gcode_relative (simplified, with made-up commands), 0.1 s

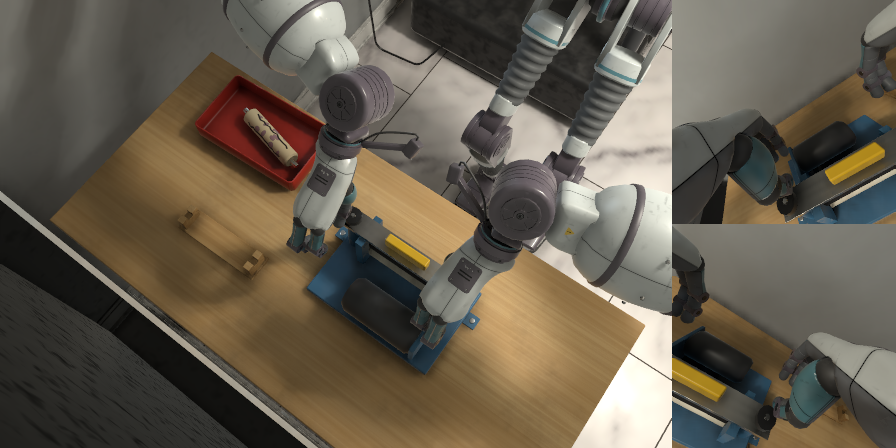R 665 -127 136, 0 0 -100, 100 -2 0, 32, tips 24 37 151, 30 90 155, 6 90 155. L 666 95 136, 0 0 -100, -100 1 0, 32, tips 20 -38 151, 30 -90 154, 6 -90 154. Base. Camera 948 182 1142, -27 -28 -92, -60 80 -7

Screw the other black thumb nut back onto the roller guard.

T1 G91 G1 X-5.7 Y1.9 Z-0.2 A0.0 B0.0 C0.0 S42.5
T1 M100 (thumb) -0.7 -2.5 -0.5
T2 G91 G1 X-6.0 Y2.6 Z-0.1 A0.0 B0.0 C0.0 S41.9
T2 M100 (thumb) 1.2 2.7 0.8
